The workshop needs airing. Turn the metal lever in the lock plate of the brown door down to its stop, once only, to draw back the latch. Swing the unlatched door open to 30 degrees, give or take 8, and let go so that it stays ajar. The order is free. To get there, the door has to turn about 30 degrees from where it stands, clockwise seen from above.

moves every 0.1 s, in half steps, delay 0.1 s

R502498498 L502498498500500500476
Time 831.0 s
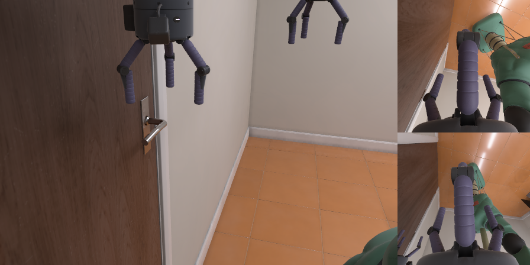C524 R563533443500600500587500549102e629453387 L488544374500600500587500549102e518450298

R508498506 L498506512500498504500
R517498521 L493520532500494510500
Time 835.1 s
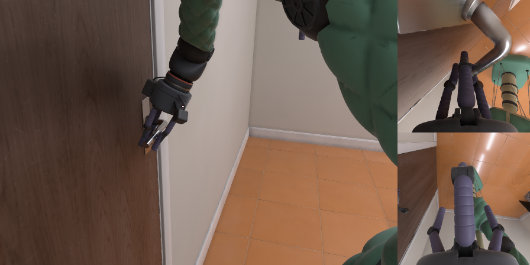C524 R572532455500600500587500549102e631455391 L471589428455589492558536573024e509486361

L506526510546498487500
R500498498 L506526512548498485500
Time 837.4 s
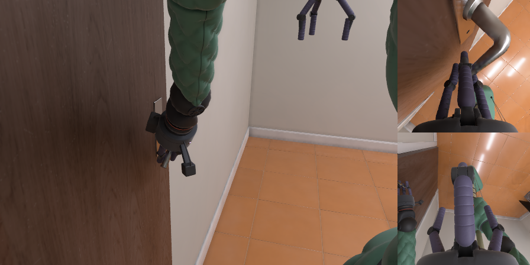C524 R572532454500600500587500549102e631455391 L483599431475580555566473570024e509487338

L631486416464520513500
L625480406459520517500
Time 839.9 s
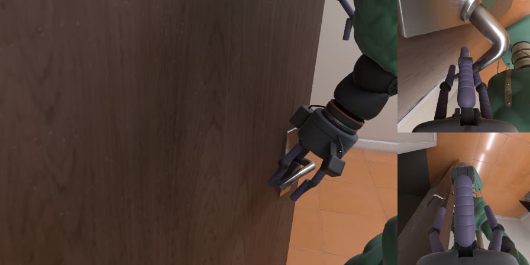C524 R573532455500600500587500549102e631456391 L541587381453588512585541532051e541460335

L524448491
L538426489
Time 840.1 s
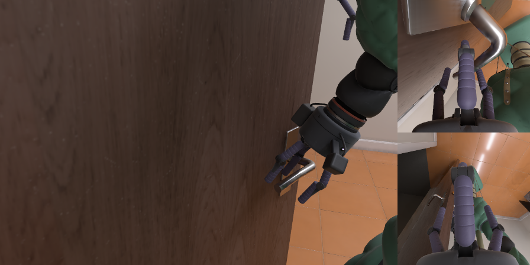C524 R572533455500600500587500549102e631456391 L541586381453588511585541533067e541460334

L548410487
L551406484
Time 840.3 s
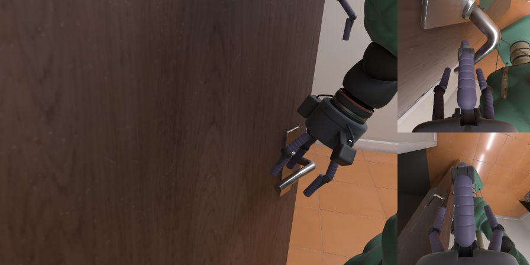C524 R572533455500600500587500549102e631456391 L544581380453588512585541533067e542457330

L544416485
L534432489
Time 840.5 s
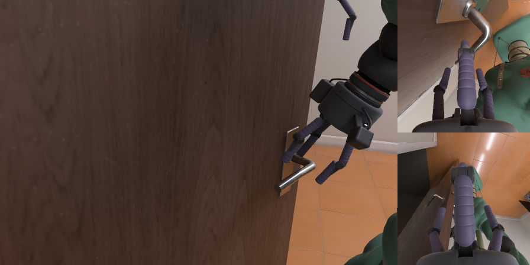C524 R572532455500600500587500549102e631456391 L548573379453587512585541533067e543454325

L520458493
hold
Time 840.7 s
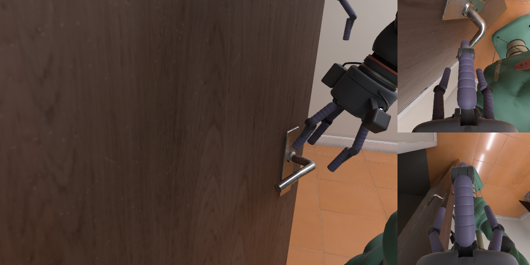C524 R572532455500600500587500549102e631456391 L551567378453587512585541533067e543452321

hold
hold
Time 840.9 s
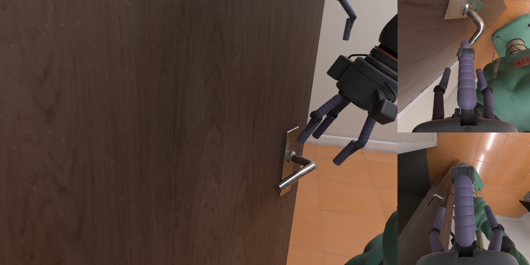C524 R572533455500600500587500549102e631456391 L552565378453588512585541533067e543451319

hold
hold
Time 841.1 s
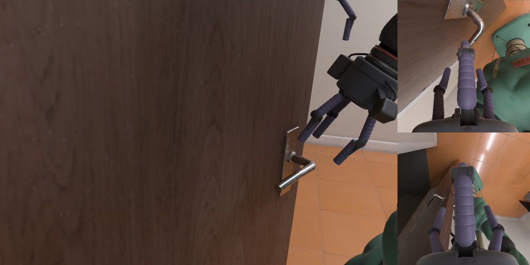C524 R572533455500600500587500549102e631456391 L552565378453588511585541533067e543451319

hold
hold
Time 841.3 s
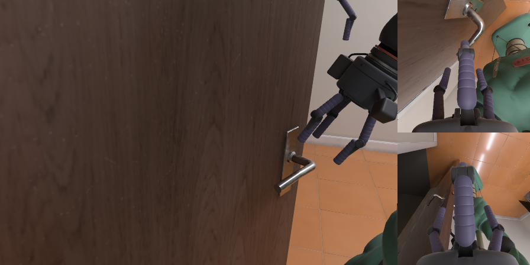C524 R572533455500600500587500549102e631456391 L552565378453588511585541533067e543451319

hold
hold
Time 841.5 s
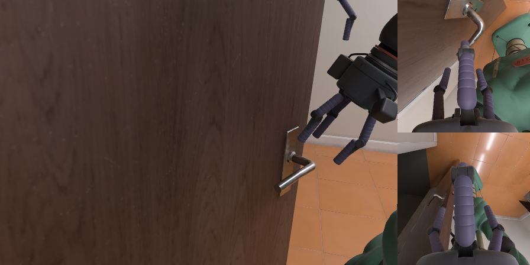C524 R572533455500600500587500549102e631456391 L552565378453588511585541533067e543451319

hold
hold
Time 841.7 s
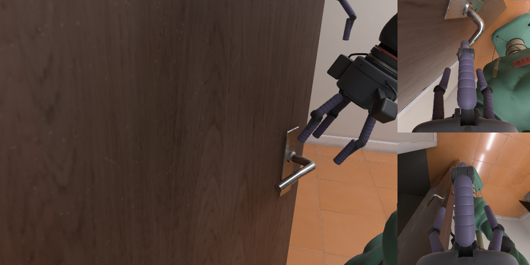C524 R572533455500600500587500549102e631456391 L552565378453588511585541533067e543451319

done
